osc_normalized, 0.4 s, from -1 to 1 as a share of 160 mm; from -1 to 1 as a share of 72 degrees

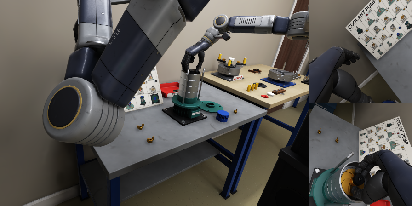R 523 -130 240, 0 0 -100, 19 98 0, 28, tips 15 25 124, 24 68 125, 6 69 125, -10 40 65, -21 39 59. L 383 329 336, 0 0 -100, -100 0 0, 96, tips 15 12 123, 21 -106 124, 4 -106 125, -13 -107 122, -28 -104 102. Base. Camera -221 424 491, 81 -40 -43, -41 -91 8

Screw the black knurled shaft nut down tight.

[0.001, 0.001, -0.002, -0.002, 0.000, 0.656, 0.43, 0.000, 0.000, 0.000, 0.000, 0.000, 0.000, 0.000, 0.000, 0.000, 0.000, 0.001, 0.007, 0.000, 0.000, 0.000, 0.002, 0.001, -0.001, 0.000, 0.000, 0.000, -1.00, 0.000, 0.000, 0.000, 0.000, 0.000, 0.000, 0.000, 0.000, 0.000, 0.000, 0.000, 0.000, 0.000, 0.000, 0.000, 0.000, 0.000, 0.000]
